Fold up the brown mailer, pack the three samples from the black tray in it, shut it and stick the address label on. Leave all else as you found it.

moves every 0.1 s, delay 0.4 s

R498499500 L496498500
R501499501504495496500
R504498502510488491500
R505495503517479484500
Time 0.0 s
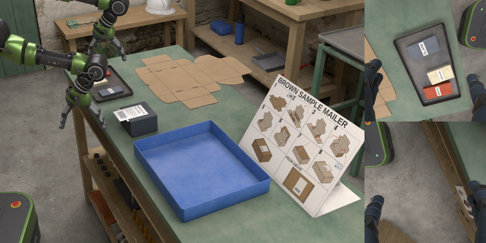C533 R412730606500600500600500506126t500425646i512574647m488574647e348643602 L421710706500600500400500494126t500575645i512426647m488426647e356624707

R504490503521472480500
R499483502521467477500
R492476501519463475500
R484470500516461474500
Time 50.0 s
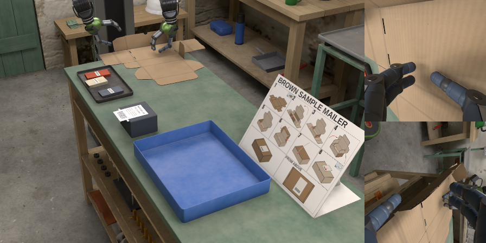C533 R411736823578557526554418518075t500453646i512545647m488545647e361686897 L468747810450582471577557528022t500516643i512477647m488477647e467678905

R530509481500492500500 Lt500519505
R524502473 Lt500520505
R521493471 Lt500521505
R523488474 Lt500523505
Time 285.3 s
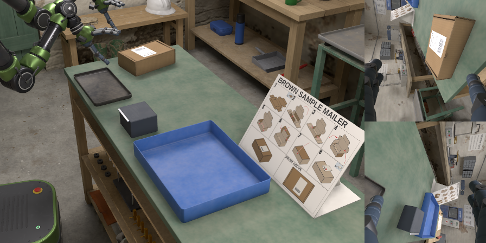C533 R426701709591538484537407493126t500425645i512574646m488574646e342709655 L420706811572535439474594522126t500575646i512426647m488426647e331694777

done
